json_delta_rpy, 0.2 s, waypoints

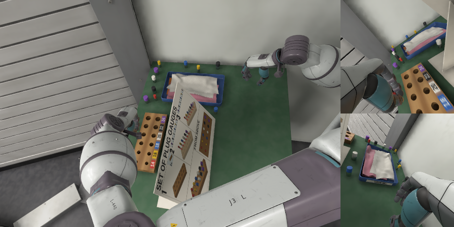R 443 -101 88, 0 -1 -100, 100 9 0, 36, tips 21 29 154, 30 86 154, 6 86 154. L 654 445 98, 7 2 -100, -66 75 -3, 0, tips 22 -47 152, 31 -60 153, 6 -71 155. Base. Camera 122 564 945, 47 -27 -84, -68 -72 -14

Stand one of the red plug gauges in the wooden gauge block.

{"right": {"position": {"x": -0.2, "y": -0.3, "z": -0.7}, "rotation": {"roll": -0.1, "pitch": 0.1, "yaw": 0.0}, "thumb": {"thumb_x": 0.3, "thumb_y": -0.1, "thumb_z": -0.5}, "index": {"index_x": -0.1, "index_y": 0.1, "index_z": 0.0}, "middle": {"middle_x": 0.3, "middle_y": -0.3, "middle_z": 0.0}}, "left": {"position": {"x": -32.1, "y": 24.5, "z": 1.0}, "rotation": {"roll": 0.2, "pitch": -0.6, "yaw": -0.8}, "thumb": {"thumb_x": 1.0, "thumb_y": -17.0, "thumb_z": -6.0}, "index": {"index_x": -2.0, "index_y": 9.0, "index_z": -4.0}, "middle": {"middle_x": 0.7, "middle_y": 9.6, "middle_z": -4.4}}, "base": {"forward": 0.1, "left": -0.1, "turn_left": 0.0}}
